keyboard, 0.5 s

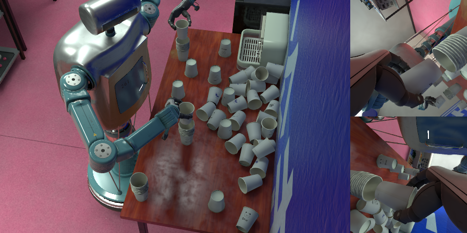R 4 1390 1137, 68 65 35, -51 6 86, 58, tips 15 11 125, 21 84 126, 4 83 126. L -5 1396 1692, 18 20 -96, 98 -11 16, 58, tips 15 -10 124, 21 -82 125, 4 -83 125. Base. Camera 1614, -2 78 62, 100 3 0

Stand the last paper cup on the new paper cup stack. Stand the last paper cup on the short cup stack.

R> f10 w1 x3 L> f8 w1 x3
